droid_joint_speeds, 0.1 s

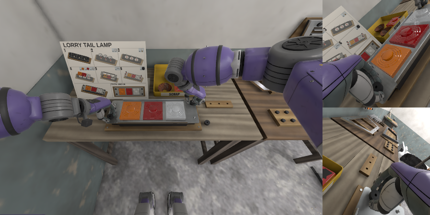R joints 99 22 -110 87 -106 102 -19, 469 -157 60, 0 0 -100, -5 -100 0, 18, tips 15 29 124, 24 63 125, 5 62 125, -10 41 57. L joints 111 74 -130 127 35 -37 59, 386 237 59, -1 0 -100, -93 38 1, 18, tips 16 -30 124, 24 -64 125, 6 -64 125, -10 -41 57. Torso joints 509. Base. Head 0 54. Camera 111 0 514, 58 0 -81, 0 -100 0

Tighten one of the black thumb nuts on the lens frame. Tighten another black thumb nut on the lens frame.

[0.01, -0.14, -0.02, -0.46, 0.54, 0.05, 0.50, 0.96, 0.000, 0.000, 0.000, 0.000, 0.000, 0.000, 0.000, 0.000, 0.000, 0.000, 0.000, 0.000, 0.55, -0.12, -0.58, -0.28, 1.32, 0.65, -1.85, 0.96, 0.000, 0.000, 0.000, 0.000, 0.000, 0.000, 0.000, 0.000, 0.000, 0.000, 0.000, 0.000, -0.002, 0.000, 0.000, 0.00, 0.00, 0.00]
